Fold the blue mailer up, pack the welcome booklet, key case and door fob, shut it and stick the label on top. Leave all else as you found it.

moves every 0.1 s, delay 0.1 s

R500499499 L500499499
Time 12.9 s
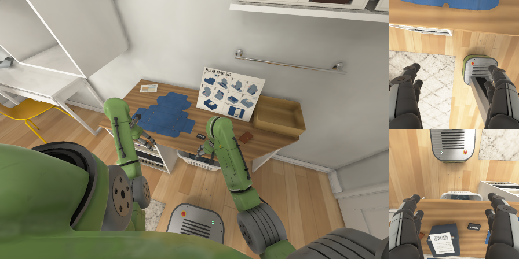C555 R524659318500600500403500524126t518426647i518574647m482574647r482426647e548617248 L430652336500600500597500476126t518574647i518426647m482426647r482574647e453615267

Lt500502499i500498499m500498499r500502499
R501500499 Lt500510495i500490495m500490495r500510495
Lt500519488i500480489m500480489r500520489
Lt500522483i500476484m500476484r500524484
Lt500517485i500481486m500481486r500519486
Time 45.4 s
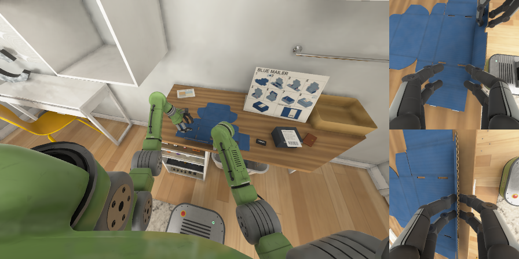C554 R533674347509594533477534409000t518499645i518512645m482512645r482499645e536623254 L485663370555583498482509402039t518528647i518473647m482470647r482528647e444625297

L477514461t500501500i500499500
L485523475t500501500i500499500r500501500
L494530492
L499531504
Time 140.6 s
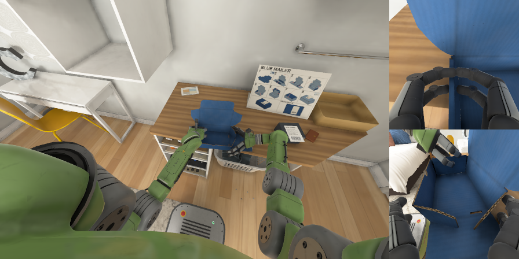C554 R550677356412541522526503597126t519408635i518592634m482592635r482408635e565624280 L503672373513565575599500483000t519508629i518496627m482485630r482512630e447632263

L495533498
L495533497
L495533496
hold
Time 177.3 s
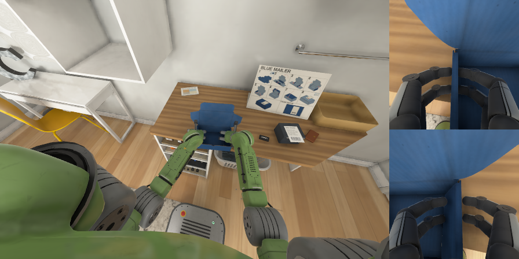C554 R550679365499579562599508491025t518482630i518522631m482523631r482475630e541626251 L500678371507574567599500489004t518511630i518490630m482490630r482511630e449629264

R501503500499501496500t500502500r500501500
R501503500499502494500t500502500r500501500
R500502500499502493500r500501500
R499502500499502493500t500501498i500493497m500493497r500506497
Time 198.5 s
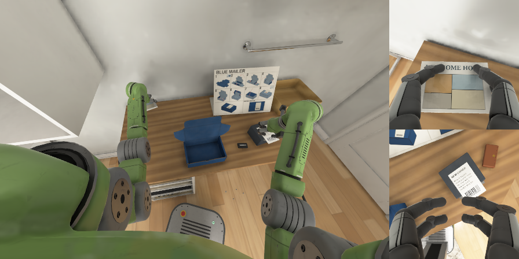C557 R599642339507595531597500477025t518479630i518521630m482521631r482479630e562607244 L420655406476581554592500540054t518544649i518474645m482420643r482581642e446613287

R542520477493501502500 L544510469498518499500
R539526477493500502500 L543516468497520499500
R525522481495500502500 L530519473497514499500
R506518486 L512519482497506499500
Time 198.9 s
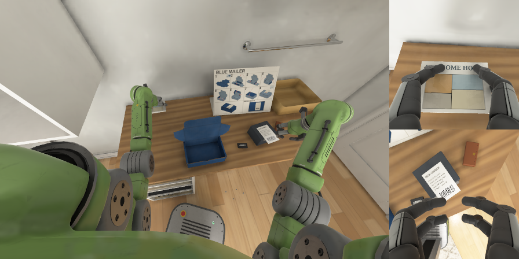C557 R617644335506596526597500476025t518479630i518521630m482521631r482479630e570604248 L436652399489580560599500517054t518544649i518474645m482420643r482581642e449616277

hold
hold
hold
hold
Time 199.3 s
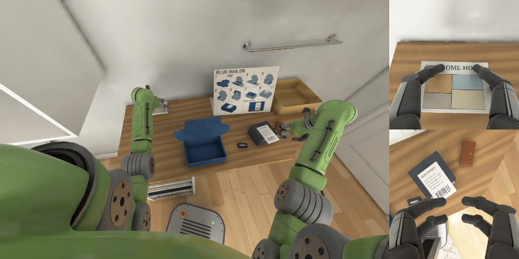C557 R618643335507596526597500476025t518479630i518521630m482521631r482479630e570604248 L437654398491580559599500515054t518544649i518474645m482420643r482581642e450616277

L501513488
L502514486
L502516485
L501516485
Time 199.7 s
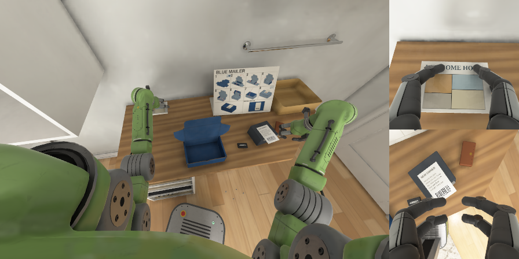C557 R618644335507596526597500476025t518479630i518521630m482521631r482479630e570604248 L437654397491580559599500515054t518544649i518474645m482420643r482581642e450616276

R493517488
hold
hold
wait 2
R491524483496500503500 L500516488
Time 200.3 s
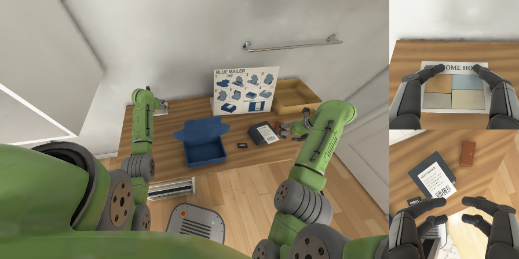C557 R618644335507596526597500476025t518479630i518521630m482521631r482479630e570604248 L438655397491580559599500515054t518544649i518474645m482420643r482581642e450617275

hold
hold
hold
L499514488 B497495506
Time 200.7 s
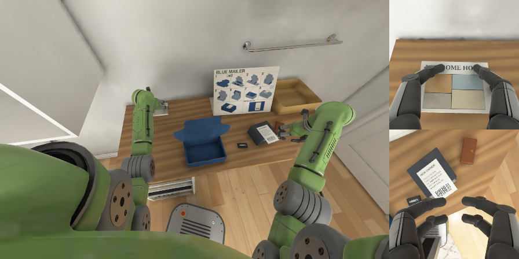C557 R617645334506597525597500476025t518479630i518521630m482521631r482479630e570605248 L438655396491580559599500515054t518544649i518474645m482420643r482581642e450617275

B491486520
L501512487497500500500 B485475536
L502510485 B480465550
L503514483 B475457560
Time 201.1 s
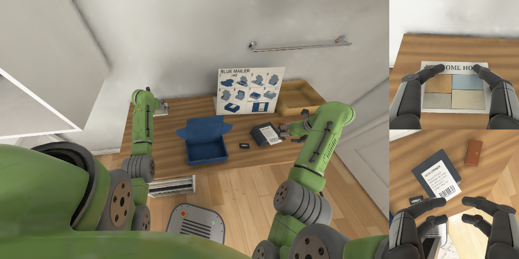C557 R618645333506597525597500476025t518479630i518521630m482521631r482479630e572604245 L438655396491580559599500515054t518544649i518474645m482420643r482581642e452616271

R495519483 L503520482 B472452566
L502522483 B472450569
B473452567
R492517500 L496510505 B473456563
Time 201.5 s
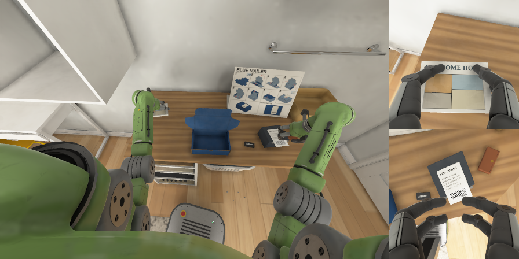C555 R615647336504597525597502476025t518479630i518521630m482521631r482479630e567606256 L437657398491581558599501515054t518544649i518474645m482420643r482581642e448619281

R491498525499500498500 L488501530501500499500 B473465551
R484487536500500495500 L480510535 B484475537
R483490530 L482516528 B494487521
R491497514500499498500
